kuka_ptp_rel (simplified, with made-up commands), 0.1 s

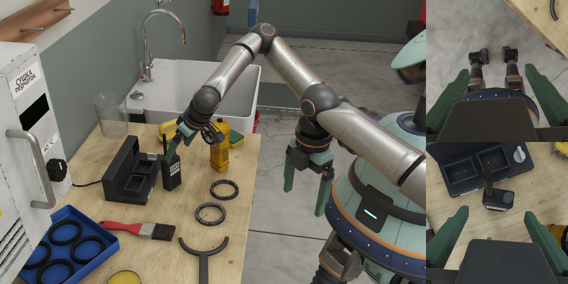R joints -9 122 4 113 -92 77 -79, 388 -495 163, 14 -46 -88, -94 -33 2, 80. L joints 120 3 -81 83 -61 103 -94, 345 -47 282, 0 0 -100, 0 -100 0, 80. Torso joints 364. Camera 868 371 868, -47 -67 -57, -82 57 0

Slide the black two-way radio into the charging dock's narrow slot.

R: PTP_REL {A1 -1.25, A2 0.48, A3 0.41, A4 -0.12, A5 -0.50, A6 -0.17, A7 2.11}
